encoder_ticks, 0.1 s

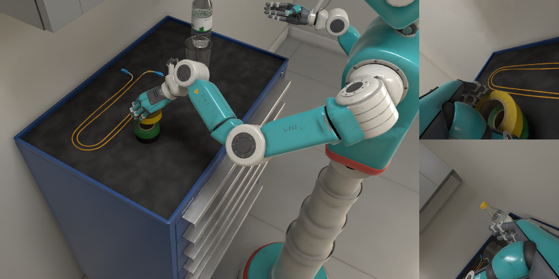R joints -11 23 22 140 51 -40 94, 328 -183 216, 61 77 17, 79 -58 -22, 63, tips 10 -8 81, 14 69 82, 3 70 83, -8 70 80, -19 69 68. L joints 49 24 -35 79 4 -82 84, 481 191 84, 34 -13 -93, -57 -81 -9, 54, tips 10 4 82, 14 -59 83, 2 -62 83, -8 -60 80, -18 -56 73. Torso joints 490. Camera 50 700 726, 30 -59 -75, -87 -49 4
1918,2307,2303,3638,2626,1590,3114,63,10,-8,81,14,69,82,3,70,83,-8,70,80,-19,69,68,2608,2318,1655,2944,2090,1112,3005,54,10,4,82,14,-59,83,2,-62,83,-8,-60,80,-18,-56,73,490

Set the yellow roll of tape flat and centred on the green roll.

1918,2307,2303,3638,2626,1590,3114,63,10,-8,81,14,69,82,3,70,83,-8,70,80,-19,69,68,2607,2313,1656,2913,2080,1130,3018,39,10,-24,82,13,-39,80,3,-54,83,-8,-56,80,-18,-57,72,490
